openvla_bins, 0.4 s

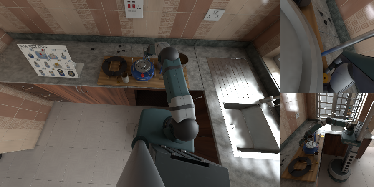R 82 -371 1011, 25 35 90, -48 -76 43, 19, tips 15 23 125, 15 70 125, 6 44 74. Base. Head 12 67. Camera 832, 0 -39 -92

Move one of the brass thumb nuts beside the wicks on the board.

128 128 128 128 128 128 26 128 134 128 128 123 128 128 128 128 128 128 128 128 128
